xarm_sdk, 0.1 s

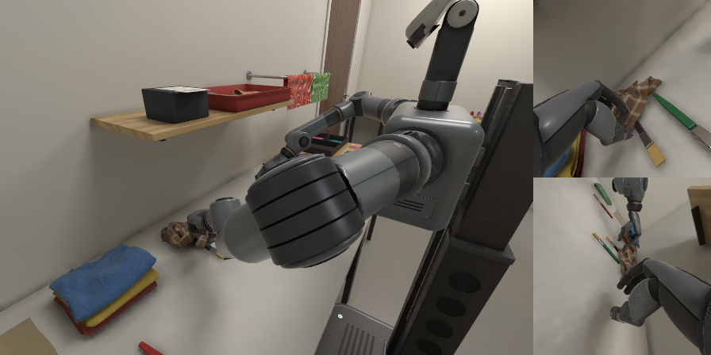R 502 -31 872, 31 9 -95, 20 97 16, 36, tips 17 21 123, 26 73 124, 6 73 125, -15 74 121. L 535 290 836, 23 -6 -97, -94 23 -24, 13, tips 17 -25 124, 25 -67 125, 6 -44 75, -13 -40 67. Base. Camera 85 688 1317, 46 -77 -43, -85 -52 2
right.set_servo_cartesian([501.7, -31.3, 872.1, 170.5, 16.2, 165.8])
right.set_gripper_position(315)
right.move_thumb(17.0, 20.8, 123.1)
right.move_index(25.9, 72.9, 124.4)
right.move_middle(5.6, 72.7, 124.9)
right.move_ring(-15.0, 73.6, 121.1)
left.set_servo_cartesian([534.9, 289.6, 835.7, -166.2, 0.0, -103.8])
left.set_gripper_position(119)
left.move_thumb(16.5, -25.5, 123.9)
left.move_index(25.3, -67.2, 125.1)
left.move_middle(5.6, -43.6, 74.9)
left.move_ring(-13.1, -40.5, 66.8)
base.move(0.0, 0.0, 0.0)

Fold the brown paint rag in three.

right.set_servo_cartesian([501.6, -31.4, 872.0, 170.5, 16.2, 165.8])
right.set_gripper_position(318)
right.move_thumb(17.1, 20.5, 123.1)
right.move_index(25.8, 73.1, 124.4)
right.move_middle(5.6, 73.2, 125.2)
right.move_ring(-15.4, 73.4, 121.1)
left.set_servo_cartesian([540.0, 290.2, 821.5, -166.6, 0.0, -102.6])
left.move_thumb(16.7, -25.6, 123.9)
left.move_index(25.5, -67.6, 125.1)
left.move_middle(5.6, -43.6, 74.2)
left.move_ring(-13.0, -40.4, 66.1)
base.move(0.1, 0.0, 0.0)
